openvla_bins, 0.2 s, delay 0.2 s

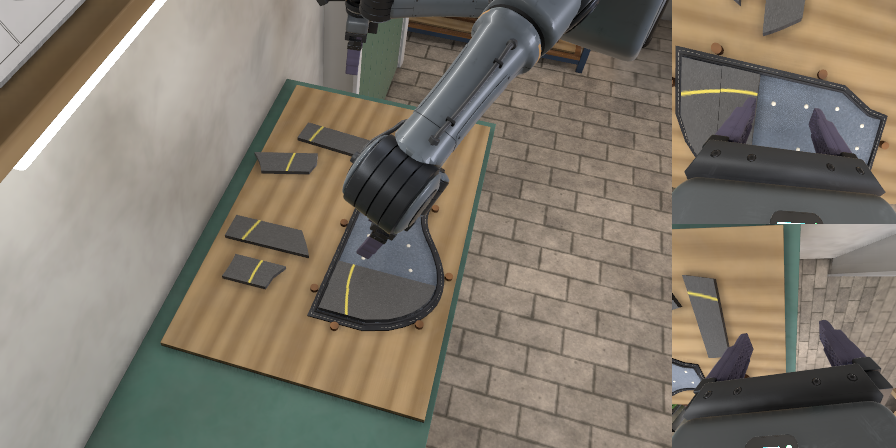R 44 -401 1581, -7 63 77, 13 -76 64, 94. L 70 22 1317, -37 50 79, 30 -74 60, 76. Base. Camera 1111, 3 -63 -78

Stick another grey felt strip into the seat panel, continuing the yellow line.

128 128 128 128 128 128 255 121 100 150 128 130 129 206 128 128 128
